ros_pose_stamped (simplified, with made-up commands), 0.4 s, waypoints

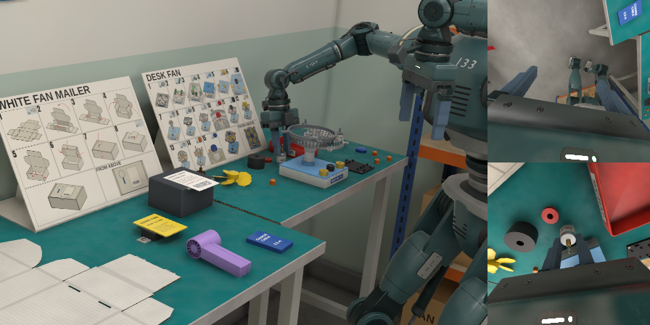R 316 -480 42, -10 22 -97, -93 -37 1, 27. L 329 256 345, 0 0 -100, 0 -100 0, 110. Base. Camera 1019 1368 679, -29 -90 -33, -96 28 8
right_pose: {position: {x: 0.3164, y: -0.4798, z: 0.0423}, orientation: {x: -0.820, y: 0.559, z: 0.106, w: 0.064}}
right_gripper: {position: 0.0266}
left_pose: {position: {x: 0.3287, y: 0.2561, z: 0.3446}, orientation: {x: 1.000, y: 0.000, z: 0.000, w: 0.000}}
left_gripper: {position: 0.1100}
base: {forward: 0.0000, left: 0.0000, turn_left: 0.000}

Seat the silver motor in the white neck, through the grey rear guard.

right_pose: {position: {x: 0.3177, y: -0.4847, z: 0.0659}, orientation: {x: -0.820, y: 0.559, z: 0.105, w: 0.064}}
right_gripper: {position: 0.0000}
